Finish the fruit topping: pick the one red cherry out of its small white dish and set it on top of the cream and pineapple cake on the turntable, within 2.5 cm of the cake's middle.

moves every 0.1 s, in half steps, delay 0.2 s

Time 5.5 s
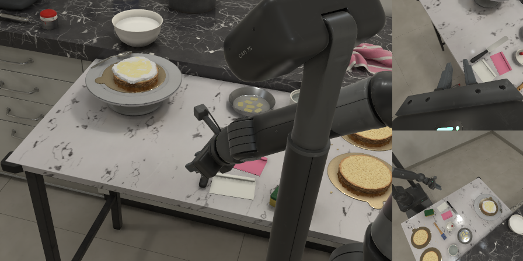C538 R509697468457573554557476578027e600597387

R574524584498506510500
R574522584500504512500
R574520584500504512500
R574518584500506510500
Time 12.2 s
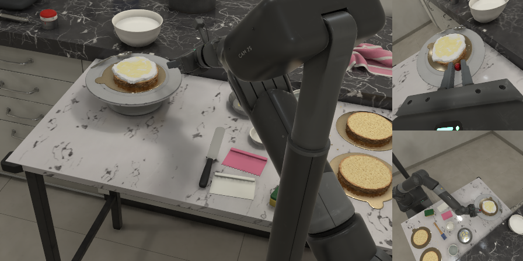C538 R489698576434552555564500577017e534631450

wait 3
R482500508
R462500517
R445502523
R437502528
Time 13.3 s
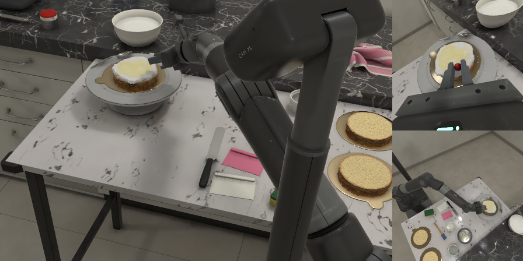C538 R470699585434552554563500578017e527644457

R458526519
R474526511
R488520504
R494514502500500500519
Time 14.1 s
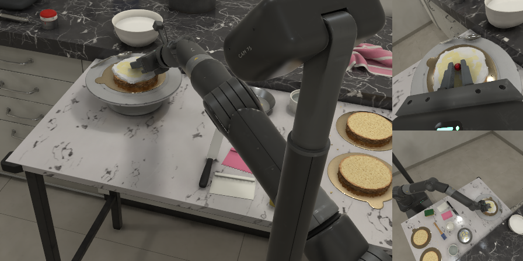C538 R460707590434552554563500577017e524655463

hold
hold
hold
hold
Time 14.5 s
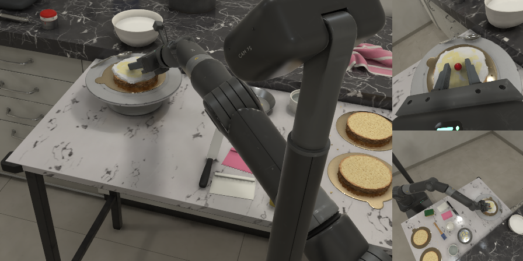C538 R460707589434552554563500577036e524655463

hold
R506486496500500500534
R512472492
R520452484
R527444475
R537432469
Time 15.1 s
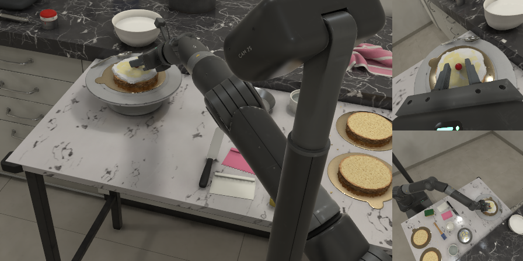C538 R462702588434552554563500577036e525651460

R543434467
R539444469
R529462475
R516480486
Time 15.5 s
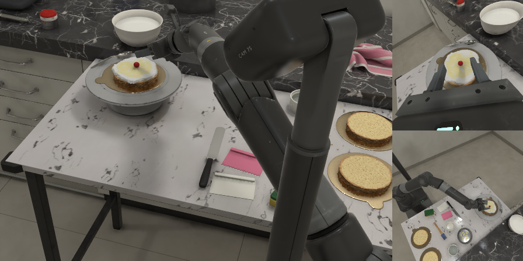C538 R471688581434551554563500577069e529637452

hold
R500500500
hold
hold
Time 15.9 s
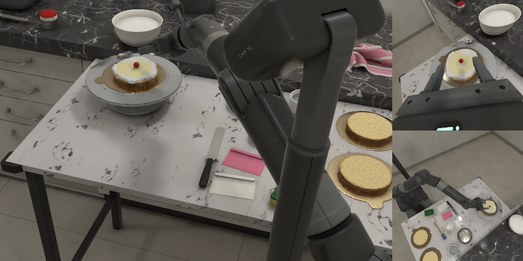C538 R473686579434552554563500577070e530635450

hold
hold
hold
hold
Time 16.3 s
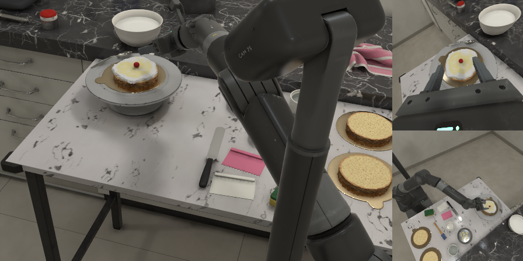C538 R473686579434552554563500577070e530635451

hold
hold
hold
hold
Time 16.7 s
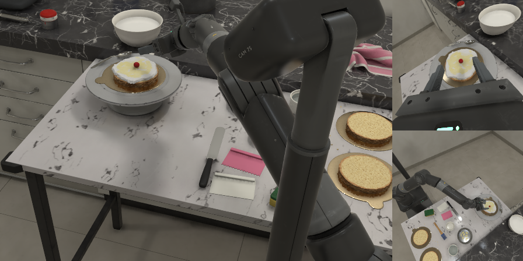C538 R473686579434552554563500577070e530635451

hold
hold
hold
hold
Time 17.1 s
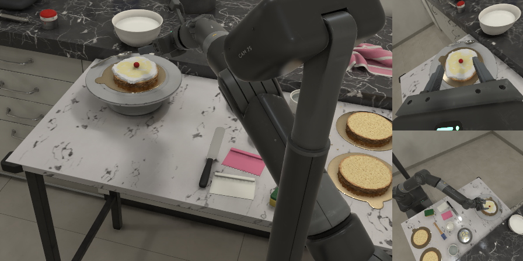C538 R473686579434552554563500577070e530635451

done
